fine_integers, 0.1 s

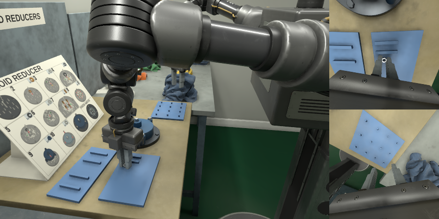R 430 -270 967, 0 0 -100, 73 -68 0, 42. L 519 207 871, 0 0 -100, -96 26 0, 12. Base. Camera 300 713 1306, 17 -89 -43, -98 -19 0
43034,-27024,96698,-28799,-12537,30,4160,51910,20703,87104,-19058,24966,67,1204,0,0,0

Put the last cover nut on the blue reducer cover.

43029,-27021,96700,-28800,-12538,30,4212,51925,20700,87588,-19054,24964,57,0,6,0,4
